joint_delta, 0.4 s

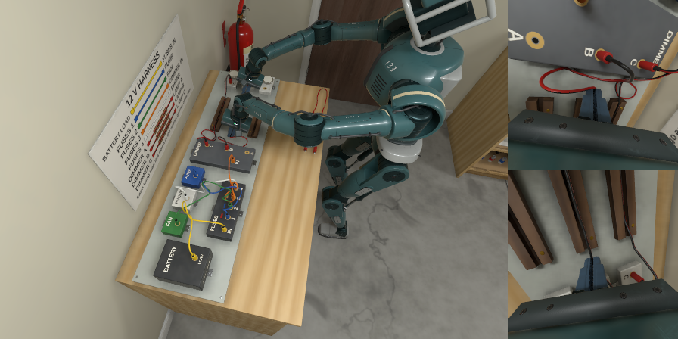R joints 74 11 -80 54 63 -74 135, 638 -77 52, 27 1 -96, 96 -1 27, 4. L joints 91 24 -113 64 89 -57 134, 636 175 54, 29 0 -96, 96 0 29, 3. Torso joints 443. Base. Camera 382 910 1019, 11 -52 -85, -98 -22 1

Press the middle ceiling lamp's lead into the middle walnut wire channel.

R500500500500500500500496 L501505500502500500497497 B500500500
